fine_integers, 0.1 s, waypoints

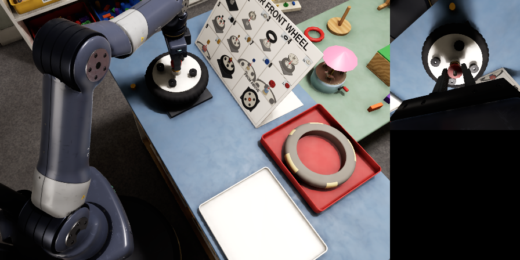R 516 297 134, -1 0 -100, 27 96 0, 33. Base. Camera 249 -266 843, 24 41 -88, 86 -51 0
51646,29691,13427,-4235,-31024,-49,3267,0,0,0

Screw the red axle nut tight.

51800,29645,13518,-9398,-29895,-3,0,4,1,0
